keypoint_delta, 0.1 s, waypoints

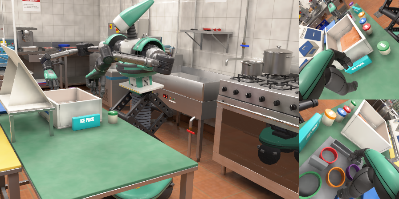R -614 467 2041, 1 100 0, 55 0 -83, 82, tips 15 -2 124, 24 96 125, 6 95 125, -10 40 66, -22 39 60. L -233 348 1479, 1 100 0, 62 -1 -79, 40, tips 15 -19 124, 24 -74 125, 7 -74 125, -10 -40 66, -21 -39 59. Base. Camera 548, 1 24 97, 100 -3 0

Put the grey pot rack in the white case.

R500502500498500503503499496t500500500i499501500m500501500r500500500l500500499 L500500500503500497498500504t500500500i500500500m500500500r500500499l500500500 B500500500
